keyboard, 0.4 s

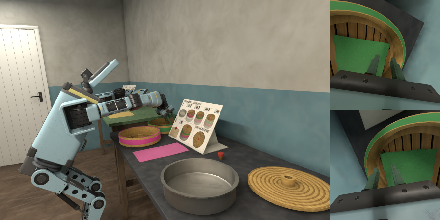R 40 387 1586, 42 88 20, -80 47 -37, 34. L 0 387 1674, 42 88 20, 81 -47 36, 32. Base. Camera 1267, -1 18 98, 100 6 0

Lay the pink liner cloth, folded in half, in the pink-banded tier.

R> a35 r43 s47 k4 q3 j7 x1 L> a43 r43 s45 k4 q3 j7 z6
